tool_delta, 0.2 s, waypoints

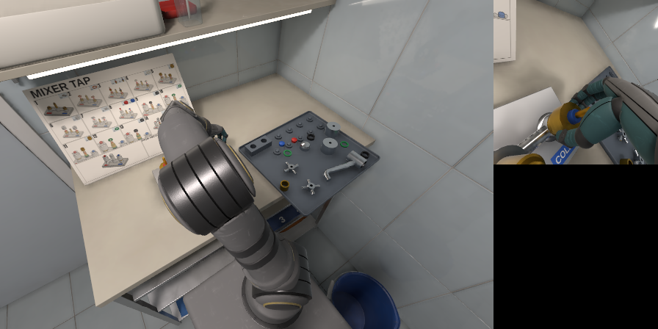R -102 510 503, -1 100 0, 64 1 77, 36, tips 12 13 104, 20 62 105, 5 61 105. Base. Head -34 50. Camera 591, 0 76 64, 100 0 0

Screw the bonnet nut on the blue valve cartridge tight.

R501500500499500571485t504517497i499493499m500494498 B500500500 E499500
